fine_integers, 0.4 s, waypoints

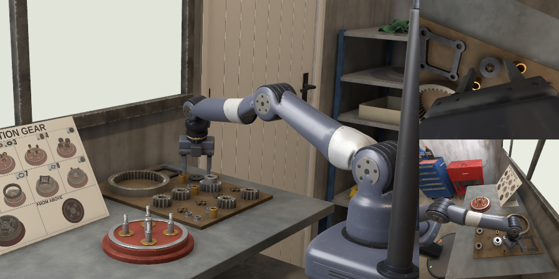R 757 -167 40, 12 -17 -98, -81 -59 0, 66. Base. Camera -532 1414 673, 60 -76 -25, -78 -62 2
75741,-16742,4034,27090,-13702,2821,6570,0,0,0

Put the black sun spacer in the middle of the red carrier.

75745,-16721,3445,27067,-13739,2819,6570,3,3,1
